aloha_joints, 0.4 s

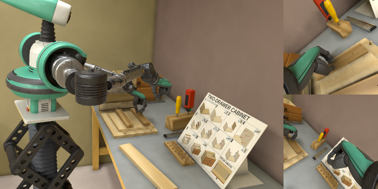R joints 90 98 -87 132 73 -39 34, 441 -283 268, 22 21 -95, 95 17 26, 0, tips 14 40 123, 17 51 125, 6 44 68, -10 41 61, -21 41 55. L joints 72 31 -88 94 39 -62 63, 537 29 78, 0 0 -100, -98 21 0, 9, tips 15 -35 124, 23 -59 125, 7 -59 125, -9 -40 63, -21 -40 56. Torso joints 320. Base. Camera -279 -1230 646, 52 80 -30, 84 -53 5
[1.256, 0.539, -1.544, 1.641, 0.677, -1.073, 1.097, 0.10, 0.015, -0.035, 0.124, 0.023, -0.059, 0.125, 0.007, -0.059, 0.125, -0.009, -0.040, 0.063, -0.021, -0.040, 0.056, 1.568, 1.715, -1.514, 2.304, 1.270, -0.681, 0.593, 0.00, 0.014, 0.040, 0.123, 0.017, 0.051, 0.125, 0.006, 0.044, 0.068, -0.010, 0.041, 0.061, -0.021, 0.041, 0.055, 0.320, 0.000, 0.000, 0.000]

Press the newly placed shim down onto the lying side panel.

[1.265, 0.460, -1.561, 1.618, 0.656, -1.109, 1.150, 0.12, 0.015, -0.033, 0.125, 0.024, -0.060, 0.126, 0.007, -0.060, 0.126, -0.010, -0.040, 0.065, -0.021, -0.040, 0.059, 1.568, 1.716, -1.513, 2.306, 1.269, -0.682, 0.595, 0.00, 0.015, 0.042, 0.123, 0.018, 0.048, 0.124, 0.006, 0.044, 0.068, -0.010, 0.041, 0.061, -0.021, 0.041, 0.055, 0.320, 0.000, 0.000, 0.000]
